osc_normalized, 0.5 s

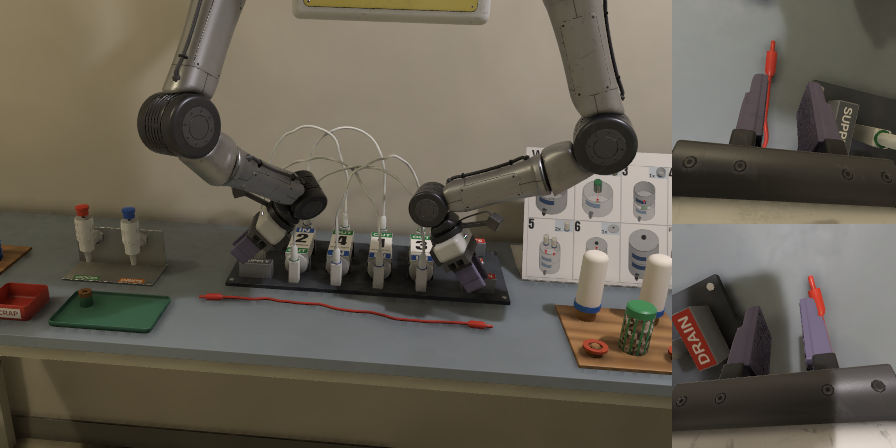R 42 -189 77, -13 -56 -82, -97 23 0, 28. L 58 275 99, -7 71 -70, 100 9 0, 28. Base. Camera -1172 -33 678, 92 9 -38, 11 -99 2

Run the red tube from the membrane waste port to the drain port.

[-0.173, 0.144, -0.096, -0.483, 0.077, 0.190, 0.40, -0.070, 0.104, -0.195, 0.264, 0.032, 0.028, 0.40, 0.000, 0.000, 0.000]
